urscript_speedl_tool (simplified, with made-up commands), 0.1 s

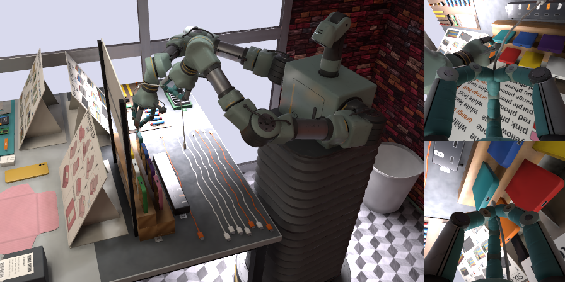R -248 909 1350, -30 95 -8, -90 -31 -29, 0, tips 0 -5 146, 8 4 147, -8 4 147. L -109 719 1259, -38 82 43, 59 57 -57, 0, tips 0 7 134, 8 -4 134, -6 -4 134. Base. Camera 1116, 2 59 81, 100 -3 0

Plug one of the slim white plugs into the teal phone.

right: speedl(in_tool([0.000, 0.000, 0.000, 0.00, 0.00, 0.00]), a=5)
right: rq_move(255)
right: set_thumb([0.000, 0.000, 0.000])
right: set_index([0.000, 0.000, 0.000])
right: set_middle([0.000, 0.000, 0.000])
left: speedl(in_tool([0.000, 0.000, 0.000, 0.00, 0.00, 0.00]), a=5)
left: rq_move(255)
left: set_thumb([0.000, 0.000, 0.000])
left: set_index([0.000, 0.000, 0.000])
left: set_middle([0.000, 0.000, 0.000])
set_base([0.000, 0.000, 0.00])
